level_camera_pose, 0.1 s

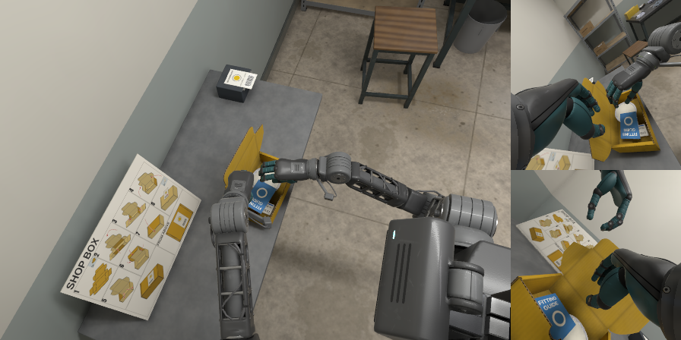R -36 1026 478, -62 77 17, -78 -62 -5, 31, tips 15 24 125, 21 70 126, 4 70 126, -12 70 122. L -96 911 386, -4 98 17, -11 17 -98, 27, tips 15 -26 124, 21 -68 125, 4 -68 125, -12 -68 121. Base. Camera 1973, -7 89 45, 100 8 0
R491756369438577517422438495031t500500500i500500500m500500500r500500500 L476728347496598517489517402027t500500500i500500500m500500500r500500500 B500500500

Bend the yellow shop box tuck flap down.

R490746371444580523420441511032i500499500r500501500 L477735346497599513479512403028m500499500r500499500
